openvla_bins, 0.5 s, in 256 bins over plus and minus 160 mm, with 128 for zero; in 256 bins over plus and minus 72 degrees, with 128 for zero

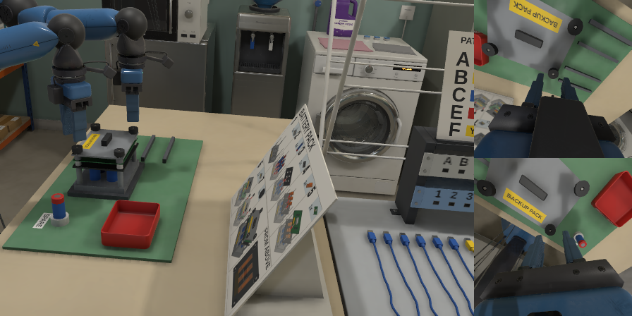R -368 -58 1090, -7 90 43, 69 35 -63, 38. L -263 -112 1220, -7 90 43, -17 -43 88, 38. Base. Camera 1414, 7 -90 -43

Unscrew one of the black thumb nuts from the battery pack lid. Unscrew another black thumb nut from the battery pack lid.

129 127 134 127 141 135 104 128 128 129 127 145 136 102 128 128 128
